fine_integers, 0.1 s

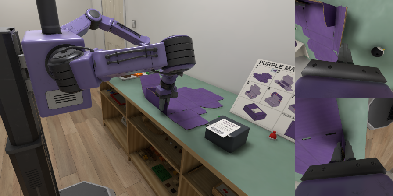R 497 -74 830, 1 18 -98, -100 2 0, 13. L 598 219 904, 4 -46 -89, 2 89 -46, 0. Base. Camera 9 -788 1274, 44 80 -42, 88 -48 1
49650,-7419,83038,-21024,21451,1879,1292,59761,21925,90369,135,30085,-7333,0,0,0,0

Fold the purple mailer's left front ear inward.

49655,-7495,82983,-21155,21435,1861,867,65278,22274,90354,176,29904,-2721,0,-2,0,-2
